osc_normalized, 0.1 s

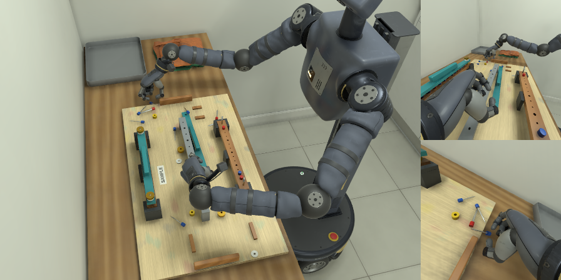R 660 -338 22, -1 26 -97, 100 2 0, 13, tips 17 27 106, 18 67 108, 7 44 74, -10 40 66, -22 39 60. L 538 125 110, -50 -51 -70, -52 82 -23, 8, tips 18 -30 106, 18 -64 108, 7 -43 74, -10 -41 66, -21 -40 59. Base. Camera 721 911 1143, -16 -65 -75, -97 23 1

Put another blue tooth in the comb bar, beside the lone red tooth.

[0.002, -0.002, 0.000, 0.000, 0.000, 0.000, 0.73, 0.000, 0.000, 0.000, 0.000, 0.000, 0.000, 0.000, 0.000, 0.000, 0.000, 0.000, 0.000, 0.000, 0.000, 0.000, 0.000, 0.000, 0.000, 0.000, 0.000, 0.000, 0.82, 0.000, 0.000, 0.000, 0.000, 0.000, 0.000, 0.000, 0.000, 0.000, 0.000, 0.000, 0.000, 0.000, 0.000, 0.000, 0.000, 0.000, 0.000]
